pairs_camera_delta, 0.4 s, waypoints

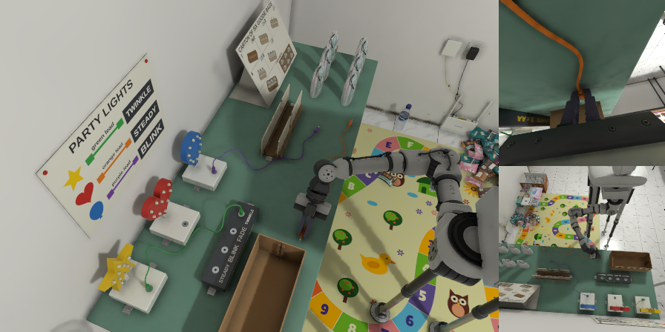R 180 222 1191, -28 92 26, 90 35 -25, 11. Base. Camera 1105, 0 -59 -80

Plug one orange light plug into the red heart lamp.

position x=-24 y=-64 z=-93 rotation rx=+7.8 ry=-6.6 rz=-6.2 grip=-11 | base forward=+0 left=+0 turn_left=+0.0
